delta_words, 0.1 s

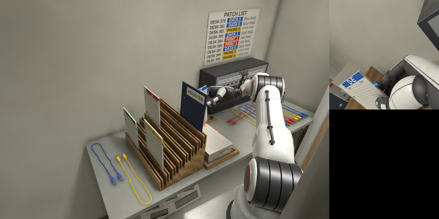R 209 521 903, -67 18 -72, -72 9 69, 3, tips 21 52 177, 34 77 178, 9 76 178, -14 57 94, -30 56 84. Base. Camera 705, -1 53 85, 100 1 0

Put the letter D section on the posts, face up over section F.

R right 5 up 6 near 1 tipnear 2 cw 1 tipright 2 close 3t503523492i498488496m499493496r500500496l500500496 B500500500
